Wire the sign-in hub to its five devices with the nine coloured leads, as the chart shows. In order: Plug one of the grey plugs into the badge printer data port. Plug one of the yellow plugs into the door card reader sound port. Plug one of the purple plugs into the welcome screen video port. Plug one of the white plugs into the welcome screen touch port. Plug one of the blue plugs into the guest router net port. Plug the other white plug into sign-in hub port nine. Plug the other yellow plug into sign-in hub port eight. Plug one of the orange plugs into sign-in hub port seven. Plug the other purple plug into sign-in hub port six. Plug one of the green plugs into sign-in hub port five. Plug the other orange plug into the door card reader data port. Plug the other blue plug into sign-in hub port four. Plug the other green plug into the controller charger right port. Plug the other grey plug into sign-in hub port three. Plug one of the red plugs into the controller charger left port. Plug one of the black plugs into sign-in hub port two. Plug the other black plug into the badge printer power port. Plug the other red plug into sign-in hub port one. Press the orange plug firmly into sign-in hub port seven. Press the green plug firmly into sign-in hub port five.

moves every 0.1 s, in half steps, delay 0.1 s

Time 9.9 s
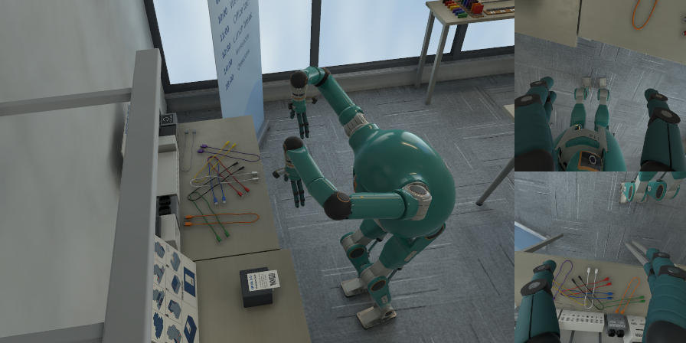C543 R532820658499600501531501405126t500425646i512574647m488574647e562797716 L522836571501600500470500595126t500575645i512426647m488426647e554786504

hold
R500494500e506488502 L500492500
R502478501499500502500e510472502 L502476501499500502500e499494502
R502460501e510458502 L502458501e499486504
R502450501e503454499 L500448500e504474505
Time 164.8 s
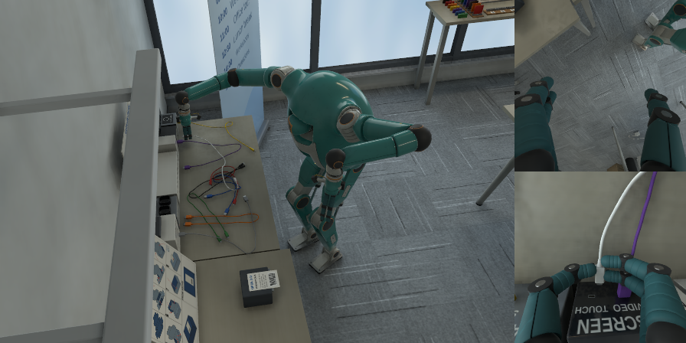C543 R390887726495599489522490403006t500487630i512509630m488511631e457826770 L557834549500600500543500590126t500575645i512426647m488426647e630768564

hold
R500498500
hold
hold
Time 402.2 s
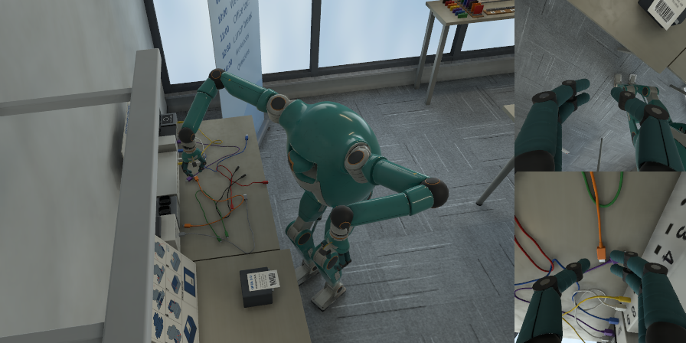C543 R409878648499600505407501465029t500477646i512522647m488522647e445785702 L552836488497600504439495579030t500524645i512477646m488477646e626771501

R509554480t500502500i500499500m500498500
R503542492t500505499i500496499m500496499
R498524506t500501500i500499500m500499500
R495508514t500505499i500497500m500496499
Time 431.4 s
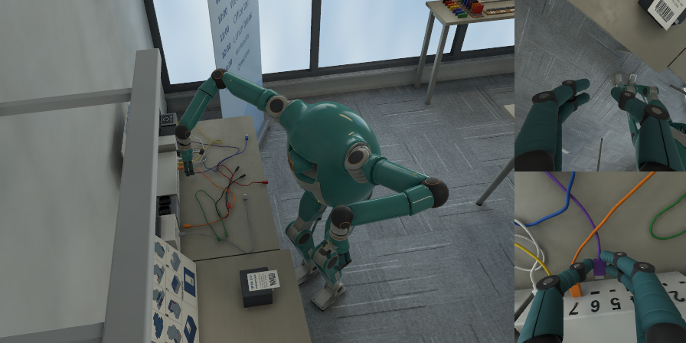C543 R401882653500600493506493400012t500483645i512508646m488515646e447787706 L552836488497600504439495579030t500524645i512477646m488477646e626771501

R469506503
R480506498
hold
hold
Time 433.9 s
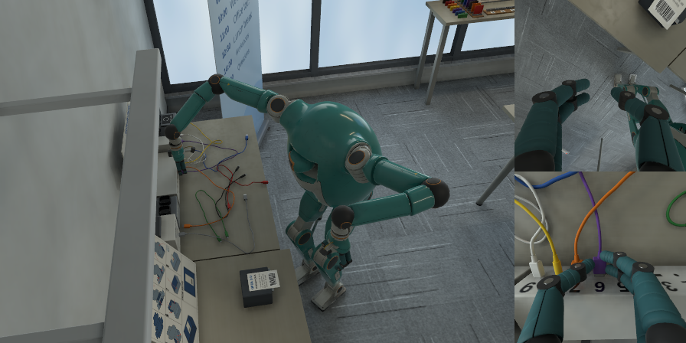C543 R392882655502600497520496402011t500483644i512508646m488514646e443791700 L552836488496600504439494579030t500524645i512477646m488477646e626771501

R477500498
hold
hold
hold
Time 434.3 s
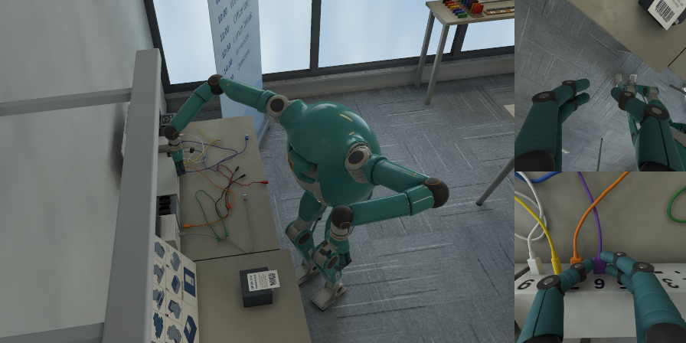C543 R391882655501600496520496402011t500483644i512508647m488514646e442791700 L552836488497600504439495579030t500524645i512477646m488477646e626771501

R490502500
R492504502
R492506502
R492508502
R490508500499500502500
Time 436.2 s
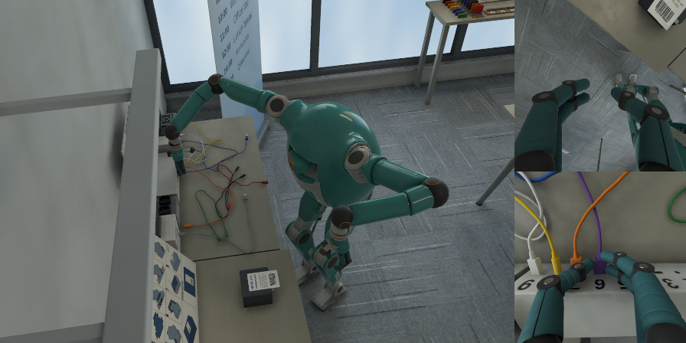C543 R391882655501600496520496402012t500484644i512509646m488515646e443791700 L552836488497600504439495579030t500524645i512477646m488477646e626771501

R498500499t500493501i500513500m500506500
R499500497t500493501i500511500m500504500
R502494501t500494501i500503500m500501500
R506484502t500497501
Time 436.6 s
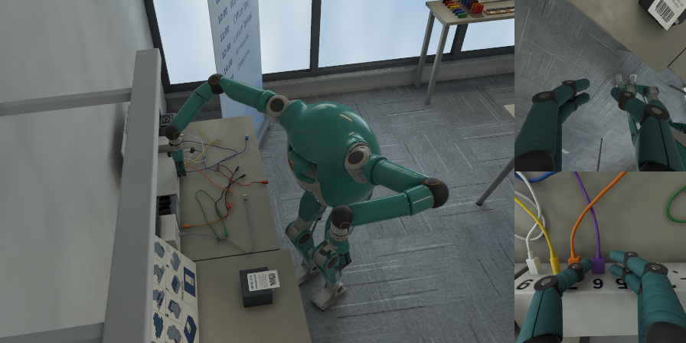C543 R391882654500600496520496402025t500479645i512523646m488521646e443790700 L552836488497600504439495579030t500524645i512477646m488477646e626771501

R522464493500496500500t500503500i500496500m500497500
R539446476500490500500t500510497i500493498m500493498
R548446445500480500500t500515495i500489497m500489497
R553460420500468500500t500497501i500501501m500501501
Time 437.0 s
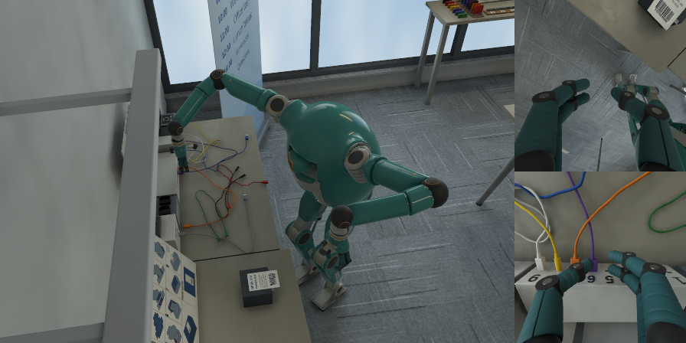C543 R397873651500600496525496403016t500484643i512518645m488517645e445786703 L552836488497600504439495579030t500524645i512477646m488477646e626771501

R556478405500456500500i500504502m500505502e480500469
R558490402501450498500e474506457
R558496399499446497500
R560502400498442499500
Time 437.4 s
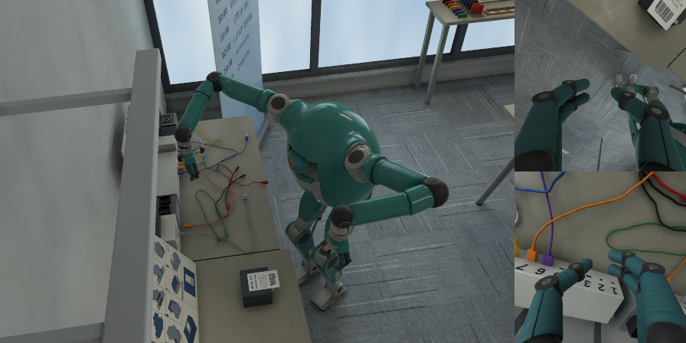C543 R409868630501600497556497417022t500480645i512519646m488519647e442786698 L552836488497600504439495579030t500524645i512477646m488477646e626771501

R559498397497440501500
R560502400500438500500
R558500399500438500500e473514416
R558500399498438499500
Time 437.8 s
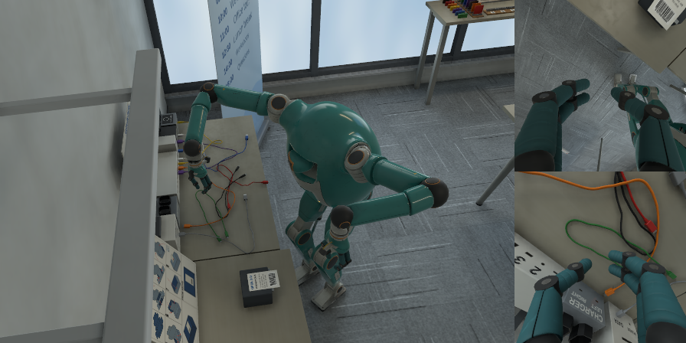C543 R423868608502600497587497451023t500479645i512520646m488520647e435791684 L552836488497600504439495579030t500524645i512477646m488477646e626771501

R557502401498440499500
R560504400498442499500
R558508399498446499500
R557518403500450500500
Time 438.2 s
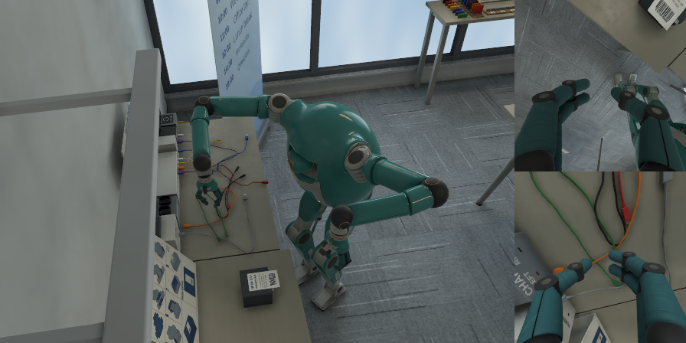C543 R436869586503600498600497494023t500479645i512520646m488520647e431795664 L552836488497600504439495579030t500524645i512477646m488477646e626771501

R552530414500460500500e508524408
R543538430498470499500e512522423
R530536450497480501500
R518528471497488501500
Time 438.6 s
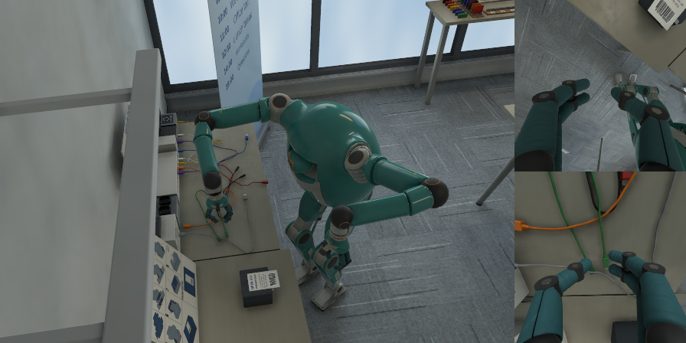C543 R446875568503600499597497522023t500479645i512520646m488520647e432801643 L552836488497600504439495579030t500524645i512477646m488477646e626771501

R508516488500494500500
R502506497500498500500
R500500500
hold
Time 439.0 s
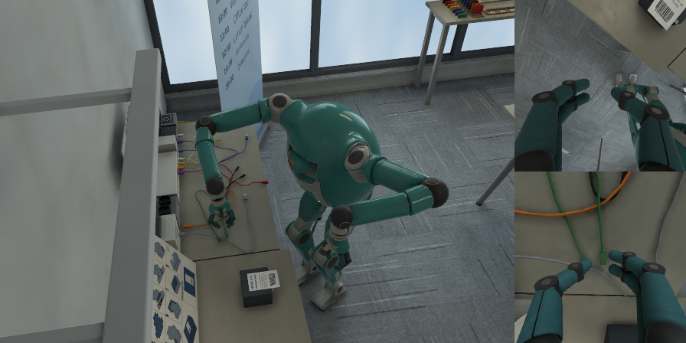C543 R448878566503600499596497526023t500479645i512520646m488520647e433803639 L552836488497600504439495579030t500524645i512477646m488477646e626771501

hold
hold
R505528493500498500500
R507554486500494500500
R505558489
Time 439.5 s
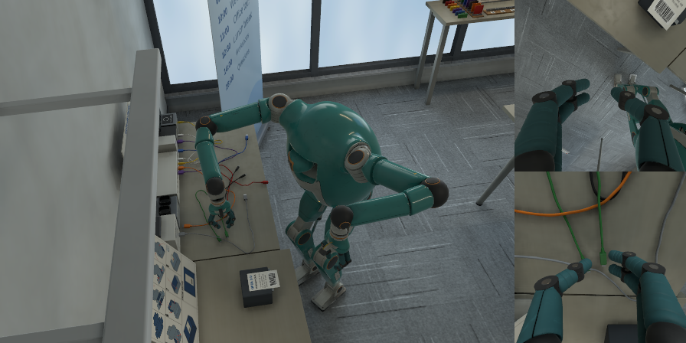C543 R448880565503600498596498527023t500479645i512520646m488520647e434804638 L552836488497600504439495579030t500524645i512477646m488477646e626771501

R501542496
R500524500
hold
hold
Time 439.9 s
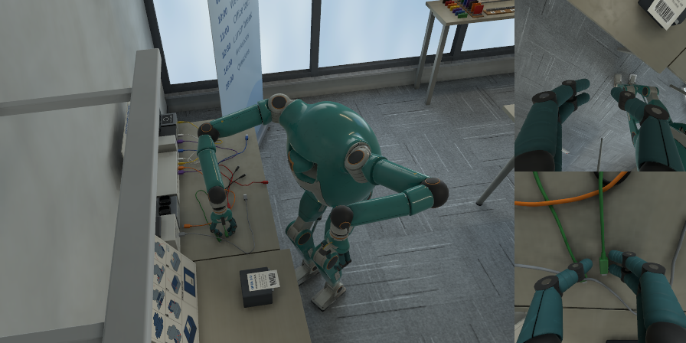C543 R448889563503600498596498528023t500480645i512520646m488520647e435810636 L552836488497600504439495579030t500524645i512477646m488477646e626771501

hold
Rt500498501
hold
Rt500498502
R502504501
R502502501t500501501i500496500m500495500
Rt500504500i500495500
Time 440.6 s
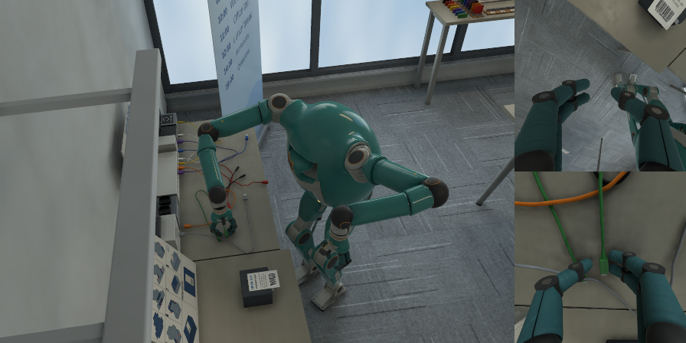C543 R448889564502600498596498528023t500480645i512520646m488520647e435810636 L552836488497600504439495579030t500524645i512477646m488477646e626771501

Rt500505500i500495500m500494500
Rt500505500i500495500m500494500
Rt500505500i500495500m500494500
Rt500505500i500495500m500494500
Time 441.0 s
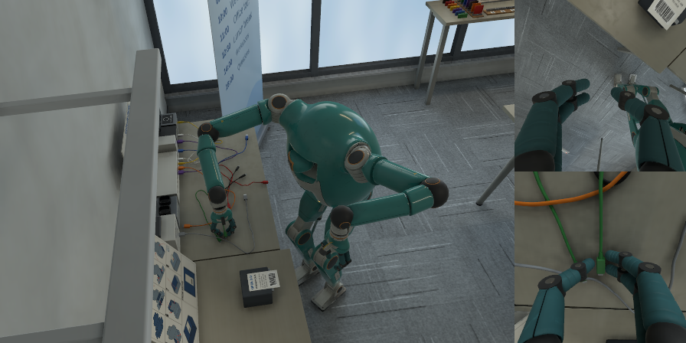C543 R448889563502600498596498528013t500484645i512514647m488514647e435810636 L552836488497600504439495579030t500524645i512477646m488477646e626771501

Rt500501500i500495500m500499499
Rt500501500i500499500m500498499
Rt500505498i500497499m500495498
Rt500509496i500495497m500492497
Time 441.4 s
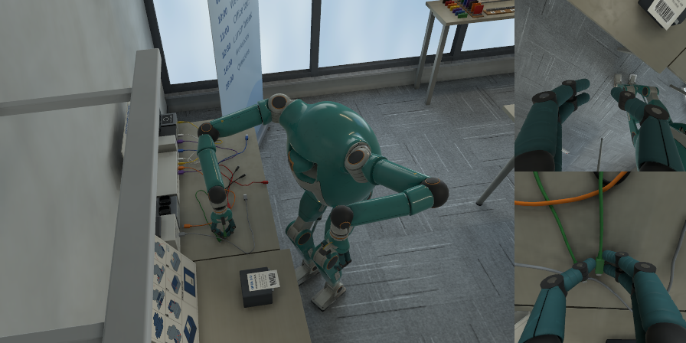C543 R448889563502600498596498528009t500485646i512511647m488512647e435810636 L552836488497600504439495579030t500524645i512477646m488477646e626771501

Rt500511496i500493497m500491497
Rt500510496
R502500501
R502490501
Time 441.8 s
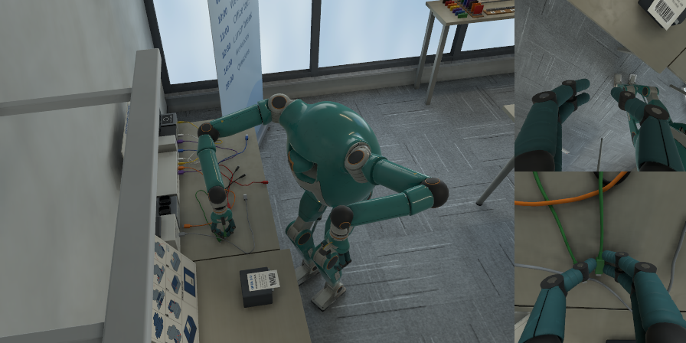C543 R448889563503600498596498528007t500486645i512510646m488510647e435810636 L552836488497600504439495579030t500524645i512477646m488477646e626771501

R502476501
R500460500
R500456500
R498462499
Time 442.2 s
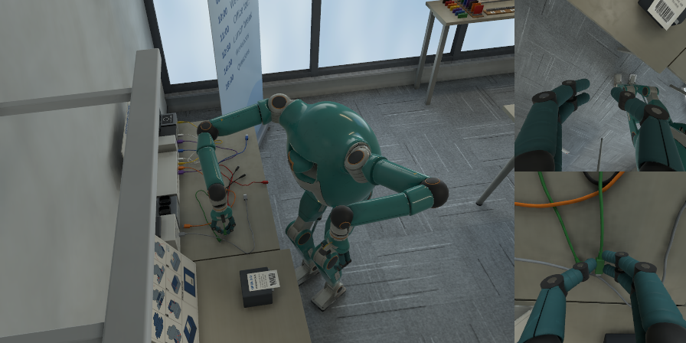C543 R449884564503600498596498528007t500486645i512510646m488510647e434807637 L552836488497600504439495579030t500524645i512477646m488477646e626771501

R501470498
R500484500
hold
hold
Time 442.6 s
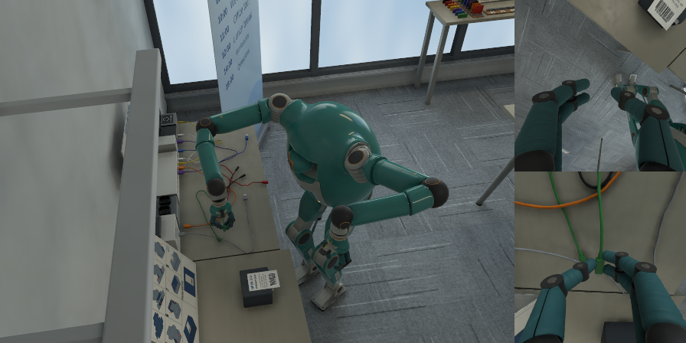C543 R449878564503600498596498529007t500486645i512510646m488510647e434804637 L552836488497600504439495579030t500524645i512477646m488477646e626771501

R500500500
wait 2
R488488514494516498500e491486528
R477474530485532497500
R465462547478546497500
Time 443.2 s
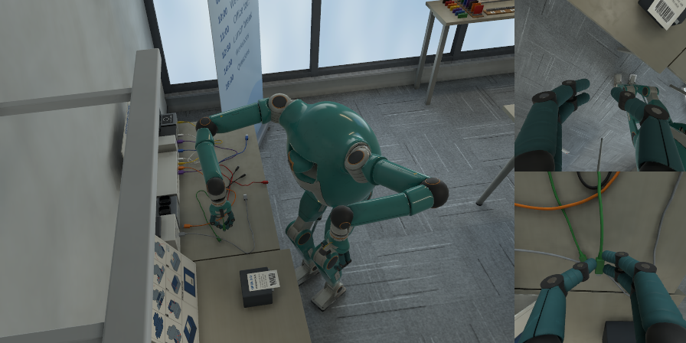C543 R448877565503600497597498524007t500486645i512510646m488510647e433803639 L552836487497600504439495579030t500524645i512477646m488477646e626771501

R458456556474556499500
R455458561474562502500
R457462562475564505500
R460468565481570506500
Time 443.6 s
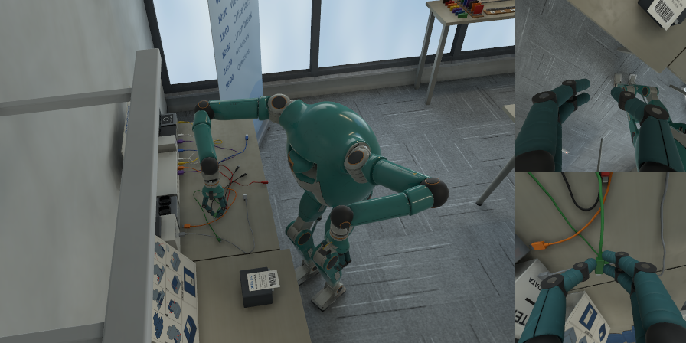C543 R439867576499597477599497484007t500486645i512510646m488510647e431798663 L552836488497600504439495579030t500524645i512477646m488477646e626771501

R459472569487576508500
R461480570489576509500
R461484573492576509500e517476556
R465492575495574507500e516480540
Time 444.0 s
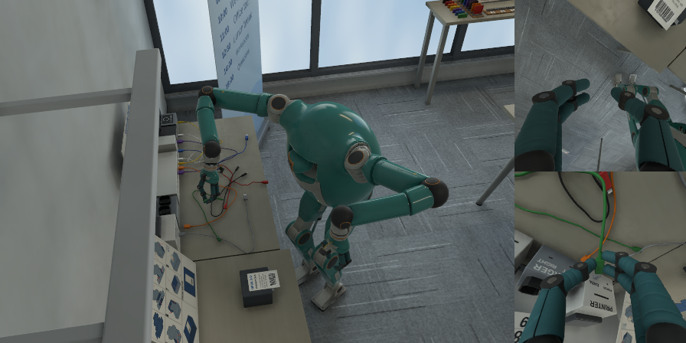C543 R430861591479593471576497436007t500486645i512510646m488510647e434793681 L552836488497600504439495579030t500524645i512477646m488477646e626771501

R468496575497568505500
R471504577500560500500
R472510578502556494500
R472516578501552491500
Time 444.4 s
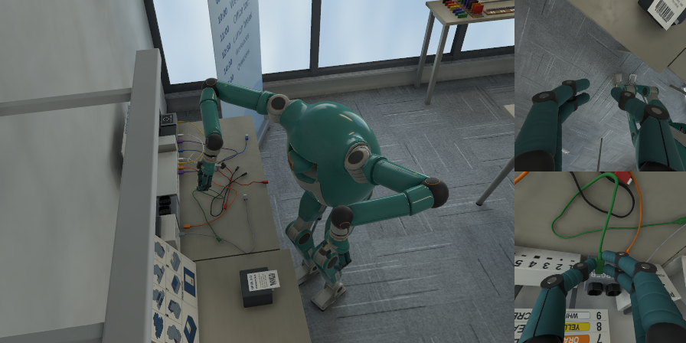C543 R422861608466592483535496407007t500486645i512510646m488510647e438789691 L552836488497600504439495579030t500524645i512477646m488477646e626771501

R475520578502548490500
R476526576502538487500
R476530576499526484500
R475536575498512482500
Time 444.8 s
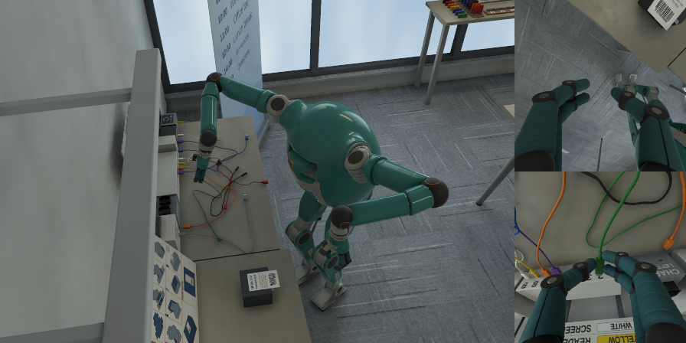C543 R417865625470595495500495400007t500486645i512510646m488510647e443787699 L552836488497600504439495579030t500524645i512477646m488477646e626771501

R471540570498502479500
R464542565496490478500
R456540557496480478500
R444536542495472482500
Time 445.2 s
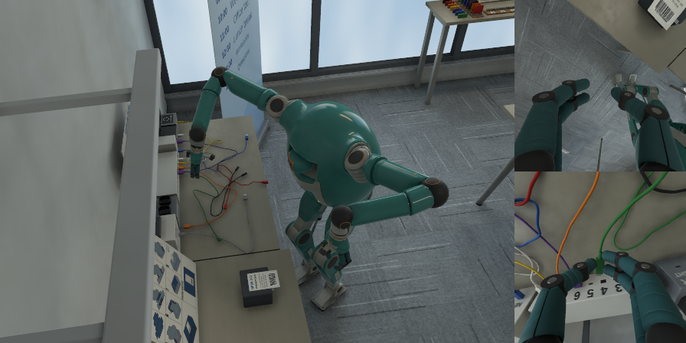C543 R410874641485599494497493400007t500486645i512510646m488510647e448785706 L552836488497600504439495579030t500524645i512477646m488477646e626771501

R438534525497472486500
R450524512498482492500
R466514500499492497500
R484506499
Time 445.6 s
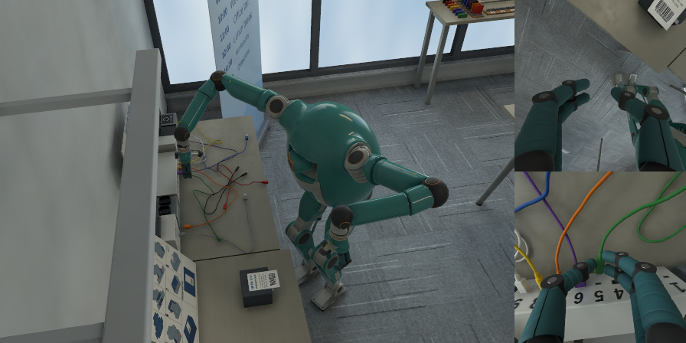C543 R398881647496599490513491401007t500487645i512510646m488510647e445789704 L552836488497600504439495579030t500524645i512477646m488477646e626771501

R496502499
hold
hold
R500500500
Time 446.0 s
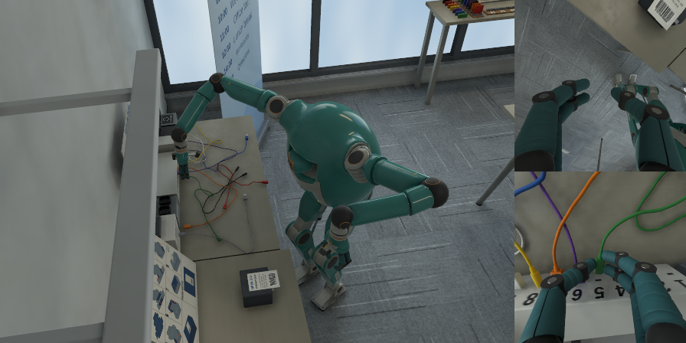C543 R396882647496599490514491401007t500487645i512510646m488510647e444791703 L552836488497600504439495579030t500524645i512477646m488477646e626771501

hold
hold
R493498500498496499500t500513494i500490496m500488495
R487498501496496499500t500514494
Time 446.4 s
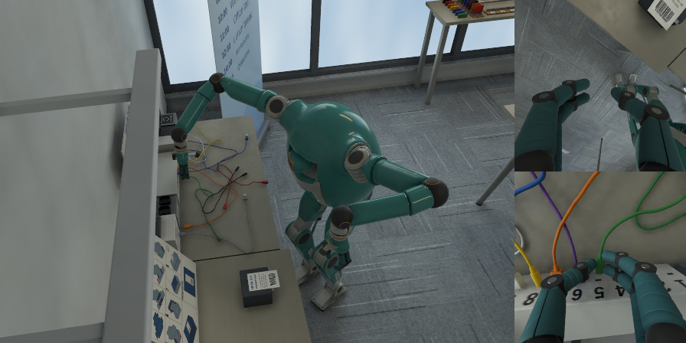C543 R396882647496599490515491402007t500487645i512510646m488510647e444790703 L552836488497600504439495579030t500524645i512477646m488477646e626771501

R487502501m500487495e498498496
R491504499t500514494e494500491
R494504498
R494504501501498498500
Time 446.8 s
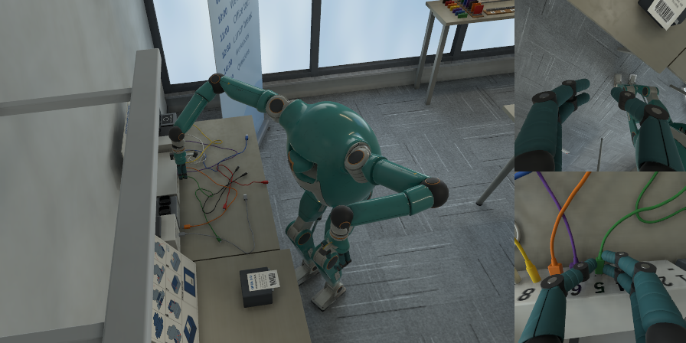C543 R394882647497599488516489402006t500487645i512510646m488510647e443791702 L552836488497600504439495579030t500524645i512477646m488477646e626771501

R492500502501492498500
R492498502503486499500
R491498503503484502500
R489498502503484502500
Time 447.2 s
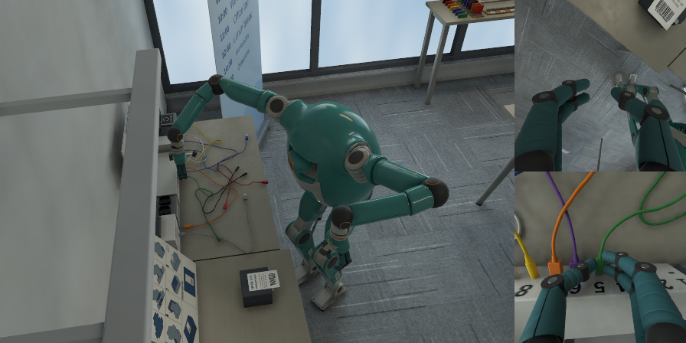C543 R393882647498599490523491403006t500487645i512510647m488510647e443792701 L552836488497600504439495579030t500524645i512477646m488477646e626771501

R486498500503488502500t500514494i500489495m500487494
R484498499
R481498499
R480498498499500502500
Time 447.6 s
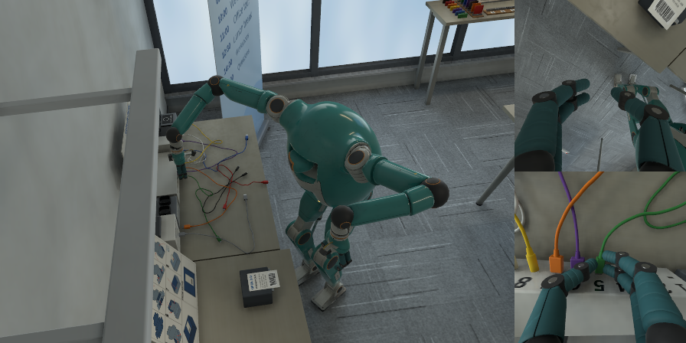C543 R392882648499600492529493405006t500488645i512511647m488511647e442792700 L552836488497600504439495579030t500524645i512477646m488477646e626771501

R480498498
R480498498
hold
hold
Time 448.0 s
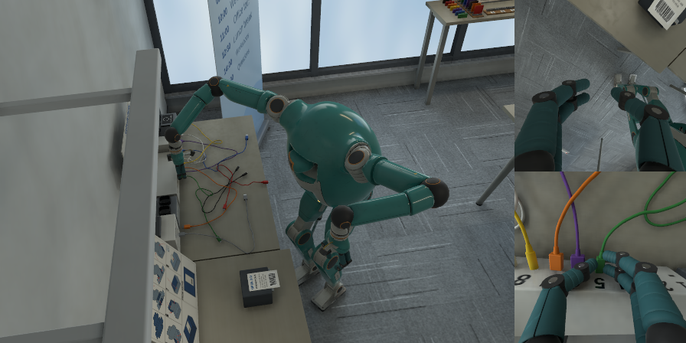C543 R391882647500600492529492405006t500488645i512511647m488511647e442793699 L552836488497600504439495579030t500524645i512477646m488477646e626771501

hold
R493498500t500512495i500490496m500488495
R500498500t500505498i500496498m500496497
Rt500496500i500503500m500504499
Rt500494500i500506500m500506499
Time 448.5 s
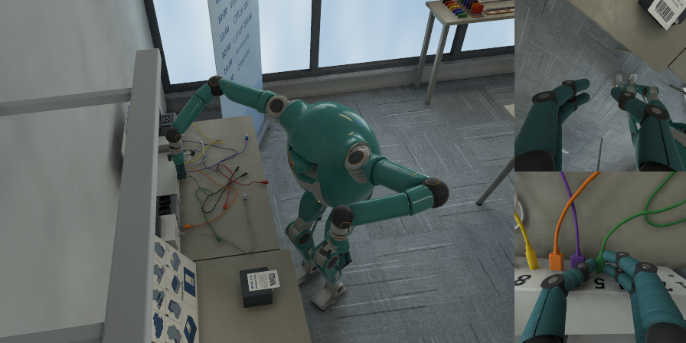C543 R392882647498600492530492405006t500488645i512511647m488511647e442792700 L552836488497600504439495579030t500524645i512477646m488477646e626771501

R499498497t500493501i500506500m500506500
R501500498t500493501
R504494501t500494501i500502500m500502500
R508486503t500491501i500504500m500504500
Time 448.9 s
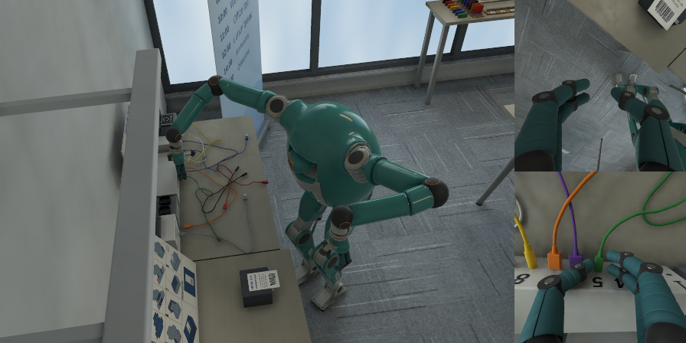C543 R392881647498600491529492405017t500484645i512517647m488517647e442792700 L552836488497600504439495579030t500524645i512477646m488477646e626771501

R524474497t500491501i500503500
R544466486502500501500t500492501
R563468468504500501500t500499500
R576476453507500500500t500503500
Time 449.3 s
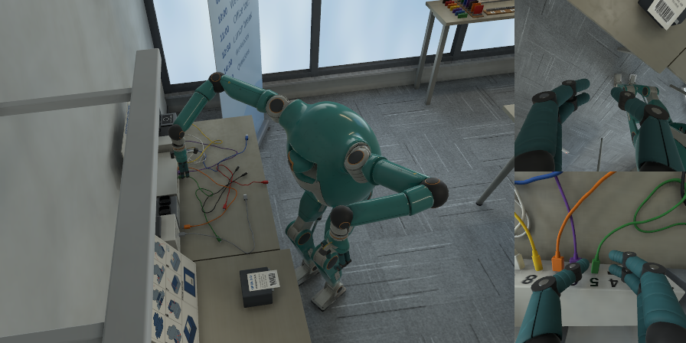C543 R397876646497600492529493405029t500474646i512521647m488521647e444788702 L552836488497600504439495579030t500524645i512477646m488477646e626771501

R578484447509500501500
R573488451508500503500
R560490459504500501500t500501500
R545492470503502499500e490498483
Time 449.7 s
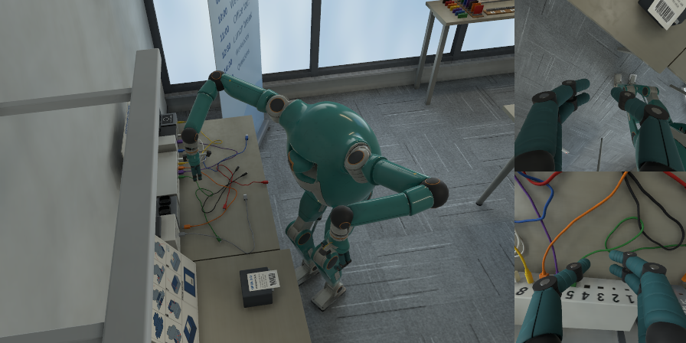C543 R414872635496600497529499404027t500477645i512521647m488521647e444787701 L552836488497600504439495579030t500524645i512477646m488477646e626771501

R524496483
hold
hold
hold
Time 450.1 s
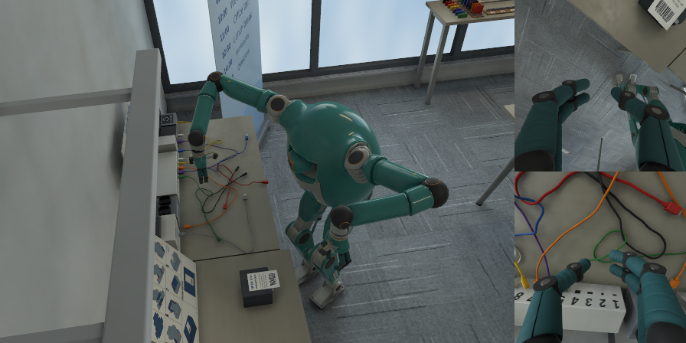C543 R420871631496600499529500404026t500477645i512521647m488521647e443787699 L552836488497600504439495579030t500524645i512477646m488477646e626771501

B501498500
B504492500
R500502500 B507484501
B511476501
